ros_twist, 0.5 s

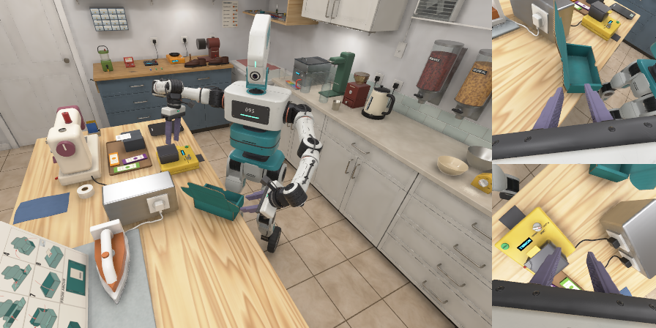R 392 -307 213, 23 -4 -97, 97 3 23, 55. L 584 172 154, -23 -71 -67, -94 0 33, 45. Base. Camera 1253 421 874, -75 -29 -59, -39 92 4

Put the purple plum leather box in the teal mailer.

right_twist: {linear: {x: -0.041, y: -0.262, z: -0.041}, angular: {x: -0.26, y: 0.15, z: 0.95}}
right_gripper: {position: 0.055}
left_twist: {linear: {x: 0.000, y: 0.000, z: 0.000}, angular: {x: 0.00, y: 0.00, z: 0.00}}
left_gripper: {position: 0.045}
cmd_vel: {linear: {x: 0.000, y: 0.000}, angular: {z: 0.000}}
